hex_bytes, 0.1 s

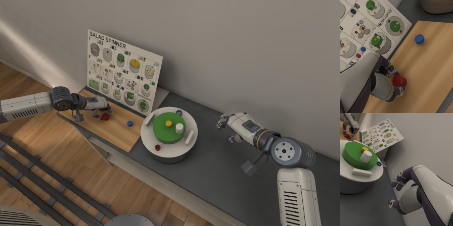R 177 555 289, -18 94 30, -48 -35 81, 27, tips 15 26 124, 24 68 126, 6 68 125, -9 40 66, -21 39 60. L -325 723 470, 0 100 0, -81 -1 -58, 13, tips 15 -26 124, 15 -64 125, 6 -44 71, -10 -40 63, -21 -39 57. Base. Camera 753, -2 83 55, 100 2 0

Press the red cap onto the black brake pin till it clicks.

800800800800800800B9E8008008008008008008008008008008008008008008008008017CE800800800FFF800800800800800800800800800800800800800800800800800800
